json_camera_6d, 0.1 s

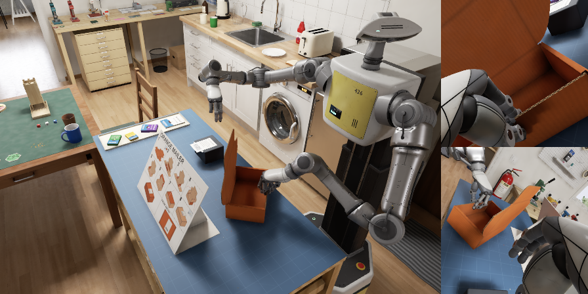R -13 -147 1503, 2 91 41, 7 41 -91, 58, tips 12 13 134, 26 88 136, 7 88 135, -11 43 71. L 196 185 1314, -13 78 61, 98 21 -6, 0, tips 17 -43 134, 25 -55 136, 7 -56 135, -11 -46 60. Base. Camera 992, -1 -81 -59
{"right": {"position": [-0.013, -0.147, 1.503], "rotation": [0.998, -0.048, 0.051, 0.066, 0.408, -0.910], "gripper": 0.058, "thumb": [0.012, 0.013, 0.134], "index": [0.026, 0.088, 0.136], "middle": [0.007, 0.088, 0.135], "ring": [-0.011, 0.043, 0.071]}, "left": {"position": [0.196, 0.185, 1.314], "rotation": [0.173, -0.592, 0.787, 0.976, 0.211, -0.056], "gripper": 0.000, "thumb": [0.017, -0.043, 0.134], "index": [0.025, -0.055, 0.136], "middle": [0.007, -0.056, 0.135], "ring": [-0.011, -0.046, 0.060]}, "base": [0.000, 0.000, 0.000]}

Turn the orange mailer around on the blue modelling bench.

{"right": {"position": [-0.013, -0.147, 1.503], "rotation": [0.998, -0.047, 0.052, 0.067, 0.408, -0.911], "gripper": 0.059, "thumb": [0.013, 0.013, 0.134], "index": [0.025, 0.087, 0.136], "middle": [0.007, 0.088, 0.135], "ring": [-0.011, 0.043, 0.071]}, "left": {"position": [0.196, 0.178, 1.326], "rotation": [0.008, -0.590, 0.808, 0.991, 0.111, 0.072], "gripper": 0.001, "thumb": [0.022, -0.081, 0.112], "index": [0.020, -0.034, 0.126], "middle": [0.005, -0.038, 0.124], "ring": [-0.011, -0.046, 0.060]}, "base": [0.000, 0.000, 0.000]}
